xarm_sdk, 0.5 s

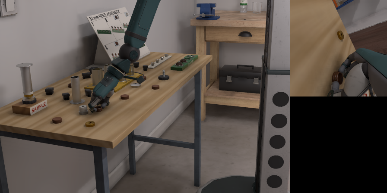R 562 385 1, 37 -16 -91, 40 92 0, 15, tips 17 25 107, 17 67 108, 6 44 74. Base. Camera 108 1684 504, 20 -93 -32, -98 -20 -4
arm.set_servo_cartesian([561.9, 385.1, 1.5, -179.9, 23.9, 156.5])
arm.set_gripper_position(132)
arm.move_thumb(16.8, 25.4, 106.9)
arm.move_index(17.2, 67.2, 108.1)
arm.move_middle(6.3, 43.5, 73.9)
base.move(0.0, 0.0, 0.0)

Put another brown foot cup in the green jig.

arm.set_servo_cartesian([561.9, 385.0, 1.0, -179.9, 23.9, 156.4])
arm.set_gripper_position(2)
arm.move_thumb(16.9, 28.5, 104.7)
arm.move_index(18.1, 59.8, 105.6)
arm.move_middle(6.3, 43.6, 68.1)
